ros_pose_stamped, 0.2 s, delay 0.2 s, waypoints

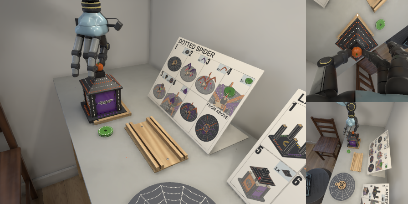R 768 264 205, 0 -1 -100, -94 -35 0, 27, tips 0 -27 175, 30 95 176, 0 24 177, -30 94 176. Base. Camera 316 -330 479, 69 51 -52, 61 -79 3
pose: {position: {x: 0.7680, y: 0.2636, z: 0.2047}, orientation: {x: 0.822, y: -0.570, z: 0.004, w: 0.004}}
gripper: {position: 0.0268}
thumb: {thumb_x: 0.0000, thumb_y: -0.0265, thumb_z: 0.1754}
index: {index_x: 0.0303, index_y: 0.0950, index_z: 0.1760}
middle: {middle_x: 0.0000, middle_y: 0.0236, middle_z: 0.1774}
ring: {ring_x: -0.0303, ring_y: 0.0945, ring_z: 0.1763}
base: {forward: 0.0000, left: 0.0000, turn_left: 0.000}

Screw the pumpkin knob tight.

pose: {position: {x: 0.7680, y: 0.2636, z: 0.2067}, orientation: {x: 0.914, y: -0.405, z: 0.000, w: 0.001}}
gripper: {position: 0.0313}
thumb: {thumb_x: 0.0000, thumb_y: -0.0299, thumb_z: 0.1755}
index: {index_x: 0.0303, index_y: 0.0947, index_z: 0.1762}
middle: {middle_x: 0.0000, middle_y: 0.0268, middle_z: 0.1776}
ring: {ring_x: -0.0303, ring_y: 0.0944, ring_z: 0.1764}
base: {forward: 0.0003, left: 0.0000, turn_left: 0.000}
